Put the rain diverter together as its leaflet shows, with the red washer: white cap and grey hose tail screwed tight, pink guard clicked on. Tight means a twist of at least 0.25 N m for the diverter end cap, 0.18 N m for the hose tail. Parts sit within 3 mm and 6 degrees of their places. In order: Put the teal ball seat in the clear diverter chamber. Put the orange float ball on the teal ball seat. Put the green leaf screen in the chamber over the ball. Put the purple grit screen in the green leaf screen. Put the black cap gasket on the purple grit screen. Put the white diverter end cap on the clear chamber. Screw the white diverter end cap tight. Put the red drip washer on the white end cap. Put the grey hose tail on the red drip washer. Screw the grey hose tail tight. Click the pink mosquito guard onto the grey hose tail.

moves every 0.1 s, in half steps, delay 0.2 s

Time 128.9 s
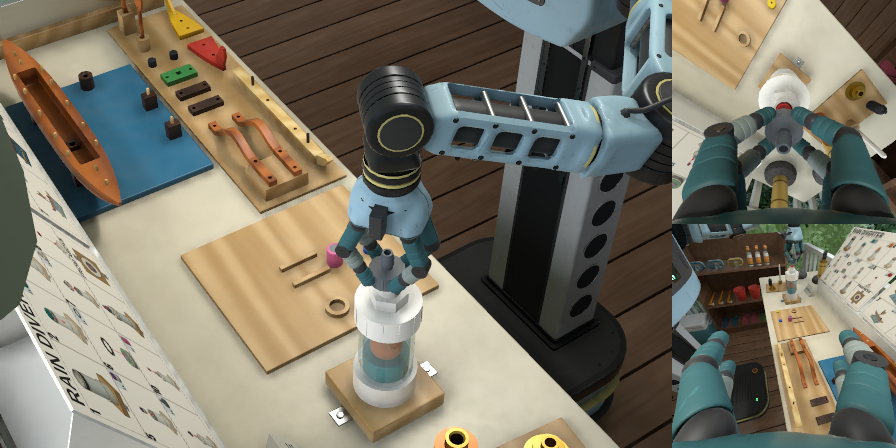C544 R466688610532541415406502465112t519434631i519566631m481566631r481434631e510700687 L512709447500600500594500465015t519515629i519484630m481485630r481516630e584673464

L503512503i501529484m501528484r501472485
L502510502i501529484m501528485r501472486
L502512502i501529484m501528485r501472486
L502512502t499489496i501521490m501520491r501480491
L502514502i501520491m501519492r501481492
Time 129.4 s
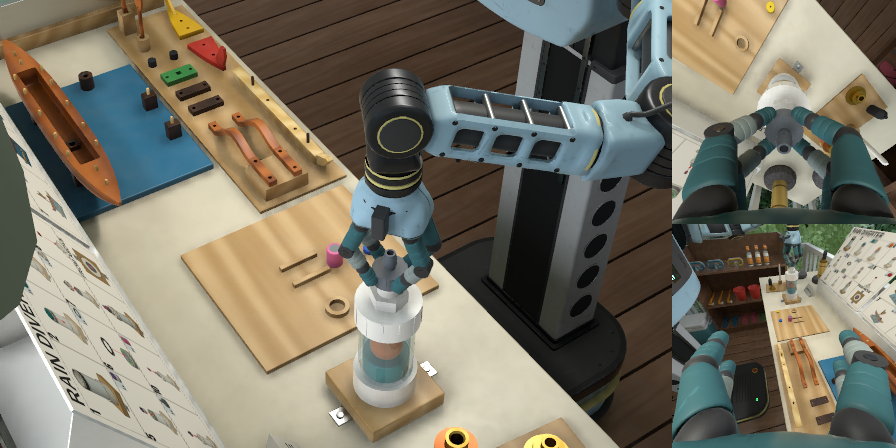C544 R466688610532541415406502465112t519434631i519566631m481566631r481434631e510699687 L513712450501600500594499465015t519515630i519484630m481485630r481516630e586674464

L502512500t499489496i501520491m501519491r501481492
L502508502i502520491m502519491r502481492
L502504502t499488496i502521490m502521491r502479491
Lt499486495i501524488m502523489r502476489
Lt499484493i501526486m501526486r501474486
